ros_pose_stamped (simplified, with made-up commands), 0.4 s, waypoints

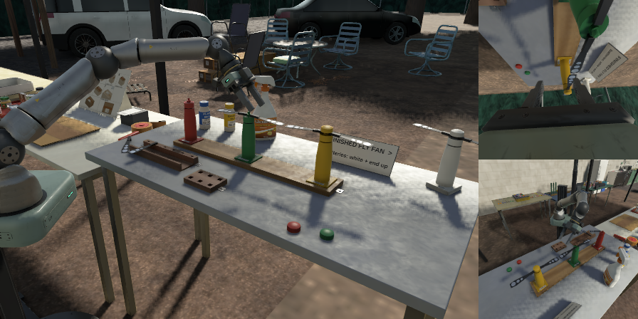R 743 224 243, 55 -35 -75, 54 84 1, 57. Base. Camera 684 -920 566, 1 91 -41, 100 -1 0
pose: {position: {x: 0.7434, y: 0.2238, z: 0.2431}, orientation: {x: 0.268, y: 0.897, z: -0.095, w: 0.338}}
gripper: {position: 0.0566}
base: {forward: 0.0000, left: 0.0000, turn_left: 0.000}

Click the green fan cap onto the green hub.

pose: {position: {x: 0.8050, y: 0.0853, z: 0.1845}, orientation: {x: 0.213, y: 0.902, z: -0.078, w: 0.368}}
base: {forward: -0.0001, left: 0.0001, turn_left: 0.000}
